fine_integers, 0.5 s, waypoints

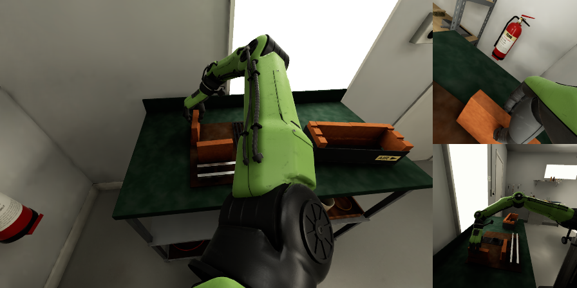R 474 -554 99, 0 0 -100, 76 65 0, 19, tips 17 29 124, 20 64 125, 4 62 125, -12 60 122. Base. Head -60 45. Camera 90 -71 553, 35 -62 -70, -87 -49 0
47433,-55410,9884,13089,28536,66,1895,1682,2924,12428,2010,6420,12538,409,6217,12510,-1219,5976,12193,0,0,0,-10535,7807

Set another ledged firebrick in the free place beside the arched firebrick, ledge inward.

47440,-55442,11789,13098,28518,47,453,1615,5917,11232,2051,5036,12123,403,5349,12211,-1160,5587,12005,0,0,0,-10533,7808
